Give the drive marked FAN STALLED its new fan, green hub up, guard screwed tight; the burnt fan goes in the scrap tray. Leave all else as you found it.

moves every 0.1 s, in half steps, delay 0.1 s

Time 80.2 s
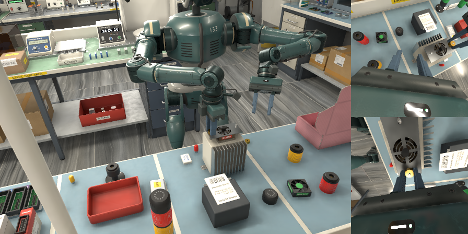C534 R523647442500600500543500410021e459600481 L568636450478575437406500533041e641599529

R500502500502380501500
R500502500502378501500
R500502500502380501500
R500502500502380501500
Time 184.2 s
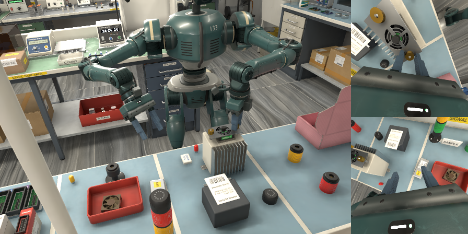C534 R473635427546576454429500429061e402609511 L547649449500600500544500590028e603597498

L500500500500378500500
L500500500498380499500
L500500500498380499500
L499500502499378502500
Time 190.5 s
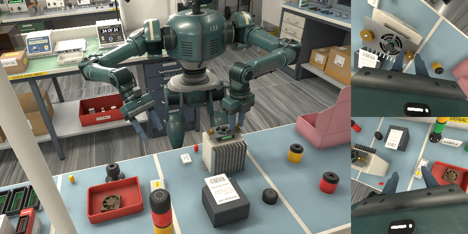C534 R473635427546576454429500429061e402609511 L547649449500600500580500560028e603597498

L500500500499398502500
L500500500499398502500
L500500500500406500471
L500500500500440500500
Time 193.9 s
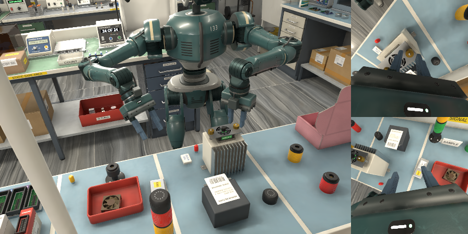C534 R473635427546576454429500429061e402609511 L546644449500600500580500440034e603595498

L472462493500436500500
L464468491500420500500
L460478489498410499500
L459488488498404499500
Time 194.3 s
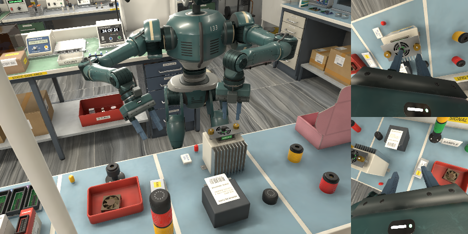C534 R473635427546576454429500429061e402609511 L540637447500600500599500486034e597591496

L456498489499402502500
L456510489499402502500
L456518489500404500500
L459518488500410500500
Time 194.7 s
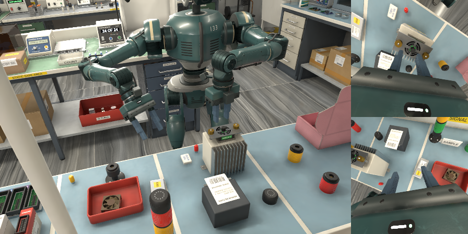C534 R473635427546576454429500429061e402609511 L530637445500600500584500555034e587590494

L463516488498420499500
L473512491498442499500
L481508496499464502500
L492502498499480502500
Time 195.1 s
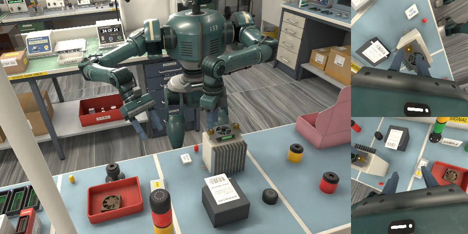C534 R473635427546576454429500429061e402609511 L523640443501600500546499589034e578591493

L498500499
hold
hold
L500500500
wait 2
L499514502500500500497
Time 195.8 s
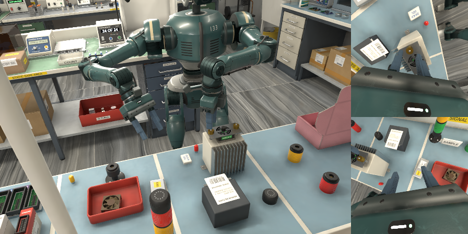C534 R473635427546576454429500429061e402609511 L522641442500600500541500591034e578591493

L499528502
L500536500
L500534500
L500524500
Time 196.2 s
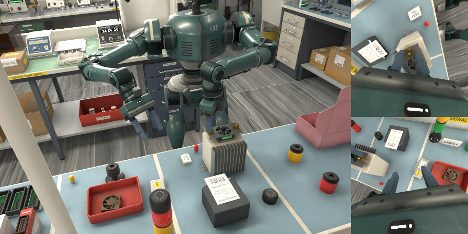C534 R473635427546576454429500429061e402609511 L522645443500600500541500591031e578594493

L500516500
hold
hold
L500498500500500500469
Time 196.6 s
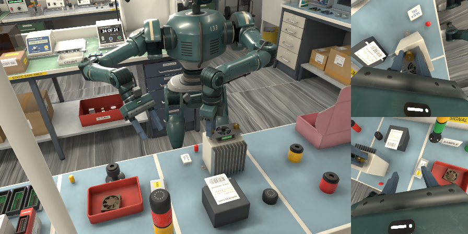C534 R473635427546576454429500429061e402609511 L522649443500600500541500591031e578596493

hold
hold
hold
L500500500
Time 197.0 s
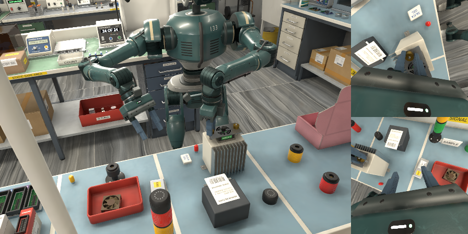C534 R473635427546576454429500429061e402609511 L522649443500600500541500591021e578596493

hold
hold
L500500500500550500500
L500500500500598500500
L500500500501618498500
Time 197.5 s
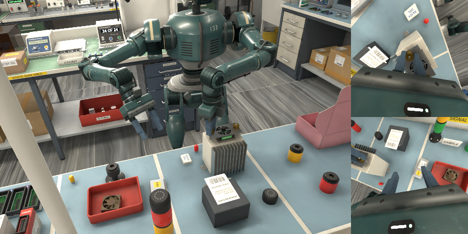C534 R473635427546576454429500429061e402609511 L522649443500600500561500579020e578596493

L500500500501622498500
L500500500500622500500
L500500500502622501500
L500500500501624498500
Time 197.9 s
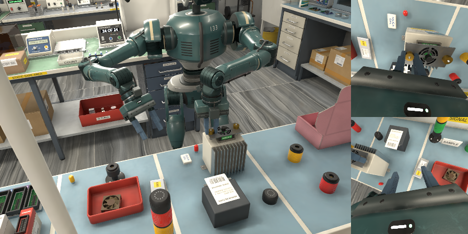C534 R473635427546576454429500429061e402609511 L522649443500600500600500504021e578595493

L500500500501614498500
L500500500500572500500
L500500500500530500500
hold
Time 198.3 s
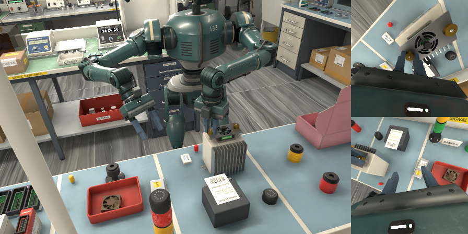C534 R473635427546576454429500429061e402609511 L522649442500600500582500442021e578595493

hold
L500500500500500500513
hold
hold
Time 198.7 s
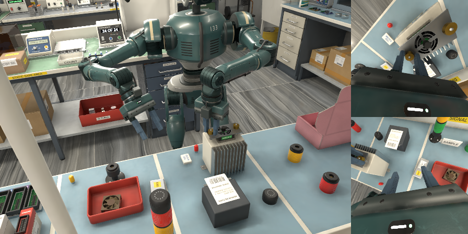C534 R473635427546576454429500429061e402609511 L522649442500600500581500441031e578595493

hold
L500500500
L500492500
L500482500500498500500
L506470501497488501500
L514464503495474502526
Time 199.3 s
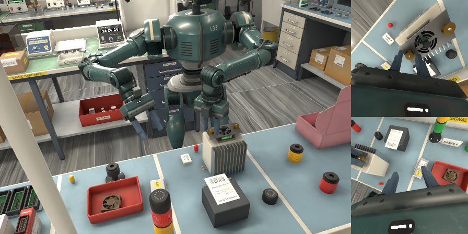C534 R473635427546576454429500429061e402609511 L522647442500600500581500442034e578594493

L529462505491450504500
L540466506489430508500
L552470506486412513500
L558474507486402517500
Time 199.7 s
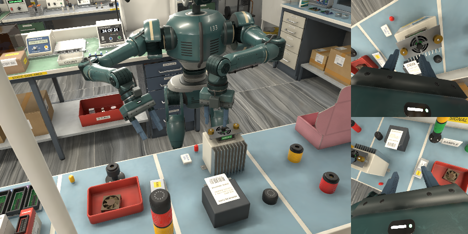C534 R473635427546576454429500429061e402609511 L528640443498600493596500472058e587590494

L559478510486400520500
L557478509487400523500
L557482509488400525500
L560488508488400530500
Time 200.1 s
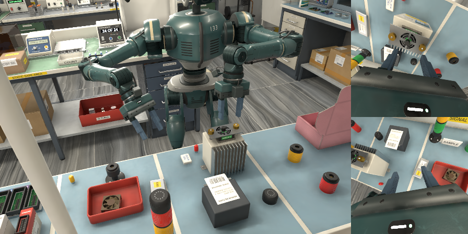C534 R473635427546576454429500429061e402609511 L540634445494598480589514543060e605589499

L561496509490400534500
L561502509491402536500
L561508509491404541500
L561510509493406544500
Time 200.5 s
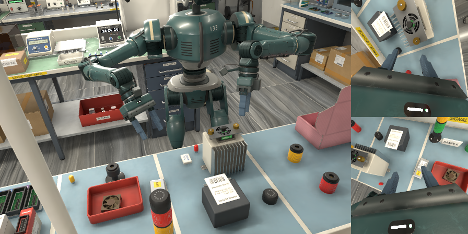C534 R473635427546576454429500429061e402609511 L553633447491594466532535588060e620592507

L561508509493406549500
L561508509495408550500
L560508511496410553500
L560508511496414555500e549520564
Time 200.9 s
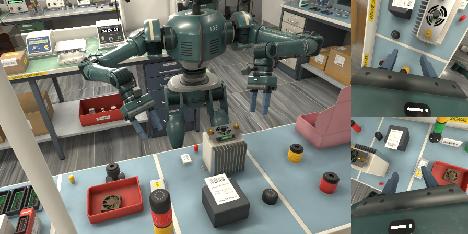C534 R473635427546576454429500429061e402609511 L567635449487588453457537582060e634598519

L557508509496420555500
L551508508497430551500
L536506505497450537500
L524504502498468524500
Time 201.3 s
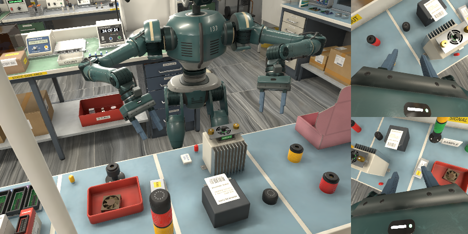C534 R473635427546576454429500429061e402609511 L579636451484580442409511540060e643603533

L511502501500484512500
hold
hold
L500500500500500500500
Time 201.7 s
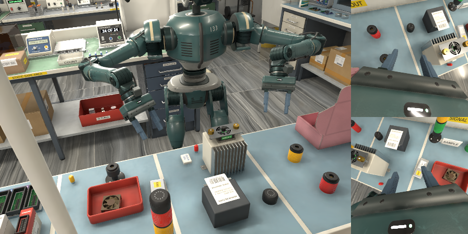C534 R473635427546576454429500429061e402609511 L582637452484578440403500526060e645604536

hold
hold
hold
hold
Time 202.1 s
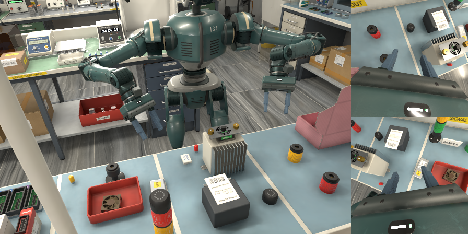C534 R473635427546576454429500429061e402609511 L582637452484578440403500526060e645604536

hold
hold
hold
hold
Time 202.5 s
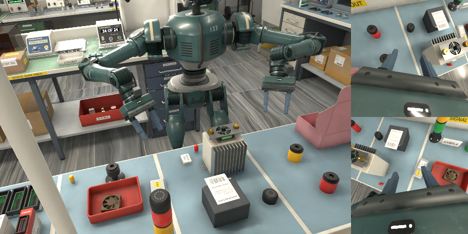C534 R473635427546576454429500429061e402609511 L582637452484578440403500526060e645604536

done
